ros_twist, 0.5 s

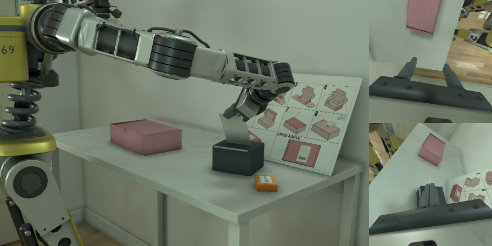R 458 -309 974, -5 85 -53, 71 40 58, 0. L 309 260 1126, 0 0 -100, -99 -12 0, 66. Base. Camera -233 -1221 1172, 51 84 -19, 86 -52 0

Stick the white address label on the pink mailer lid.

right_twist: {linear: {x: 0.006, y: 0.003, z: 0.038}, angular: {x: 0.00, y: 0.00, z: 0.00}}
right_gripper: {position: 0.000}
left_twist: {linear: {x: 0.000, y: 0.000, z: 0.000}, angular: {x: 0.00, y: 0.00, z: 0.00}}
left_gripper: {position: 0.066}
cmd_vel: {linear: {x: 0.000, y: 0.000}, angular: {z: 0.000}}
